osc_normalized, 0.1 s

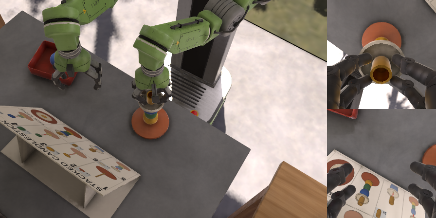R 606 -132 201, 0 1 -100, -51 86 0, 82, tips 18 -49 147, 18 49 147, -18 49 146, -18 -49 146. L 531 71 185, 0 0 -100, 58 -82 -1, 27, tips 18 21 147, 18 -21 147, -18 -21 146, -18 21 147. Base. Camera 971 307 1073, -42 -18 -89, -49 87 5

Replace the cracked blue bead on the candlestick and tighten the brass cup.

[0.000, 0.000, 0.000, 0.000, 0.000, 0.000, -0.30, 0.000, 0.000, 0.000, 0.000, 0.000, 0.000, 0.000, 0.000, 0.000, 0.000, 0.000, 0.000, 0.004, 0.009, 0.056, 0.000, 0.000, 0.000, 0.20, 0.000, 0.033, 0.000, 0.000, -0.036, -0.001, 0.000, -0.031, -0.001, 0.000, 0.038, -0.001, 0.000, 0.000, 0.000]
